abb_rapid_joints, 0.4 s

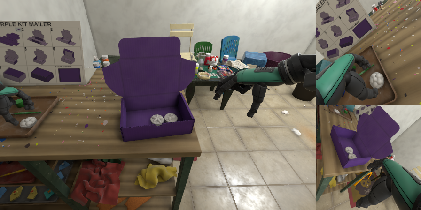R joints 48 57 -13 111 85 -79 -16, 534 -241 928, 8 12 -99, 67 73 14, 88, tips 15 -5 124, 24 98 126, 6 98 125, -10 40 66, -22 39 60. L joints 52 76 -33 94 70 -60 16, 584 456 852, 1 0 -100, -100 -4 -1, 60, tips 15 -10 124, 23 -85 126, 6 -85 126, -10 -40 66, -22 -39 59. Torso joints 156. Base. Head -2 26. Camera 199 -3 1205, 77 -3 -64, -3 -100 1
T_ROB_R: MoveAbsJ [47.9,56.7,-12.8,110.5,84.5,-78.5,-15.9], vmax, fine, tool0;
T_ROB_R: g_MoveTo 88.3;
T_ROB_R: Set_thumb [15.0,-5.1,124.4];
T_ROB_R: Set_index [23.7,98.3,125.6];
T_ROB_R: Set_middle [5.9,98.2,125.5];
T_ROB_R: Set_ring [-10.3,40.4,65.9];
T_ROB_R: Set_little [-21.6,39.1,59.8];
T_ROB_L: MoveAbsJ [52.3,76.4,-33.1,93.9,70.0,-60.1,15.8], vmax, fine, tool0;
T_ROB_L: g_MoveTo 60.3;
T_ROB_L: Set_thumb [15.5,-9.5,124.2];
T_ROB_L: Set_index [23.5,-84.7,125.7];
T_ROB_L: Set_middle [6.3,-85.0,125.5];
T_ROB_L: Set_ring [-10.0,-40.4,65.9];
T_ROB_L: Set_little [-21.6,-39.1,59.5];
Set_torso [155.8];
Set_base [0.0,0.0,0.0];
Set_head [-1.6,25.7];

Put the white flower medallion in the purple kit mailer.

T_ROB_R: g_MoveTo 88.2;
T_ROB_R: Set_thumb [15.0,-4.7,124.6];
T_ROB_R: Set_index [23.6,98.0,125.6];
T_ROB_R: Set_middle [6.0,97.9,125.5];
T_ROB_R: Set_ring [-10.4,40.4,65.5];
T_ROB_R: Set_little [-21.1,39.1,59.4];
T_ROB_L: MoveAbsJ [49.4,75.9,-34.1,93.4,68.5,-56.2,16.6], vmax, fine, tool0;
T_ROB_L: g_MoveTo 58.5;
T_ROB_L: Set_thumb [15.5,-9.5,124.3];
T_ROB_L: Set_index [23.5,-83.3,125.7];
T_ROB_L: Set_middle [6.3,-84.0,125.5];
T_ROB_L: Set_ring [-10.0,-40.4,66.5];
T_ROB_L: Set_little [-20.6,-39.1,59.5];
Set_base [0.1,-0.2,0.0];
